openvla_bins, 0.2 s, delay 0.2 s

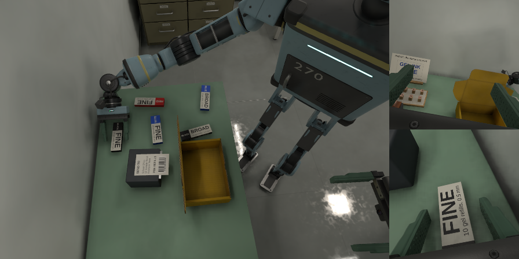R -306 32 912, 5 99 13, -100 6 -4, 70. L 287 153 435, -100 7 4, -4 -88 48, 110. Base. Camera 837, 0 -47 -88

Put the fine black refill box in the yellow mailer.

128 128 128 128 128 128 81 128 128 128 128 128 128 255 128 128 128
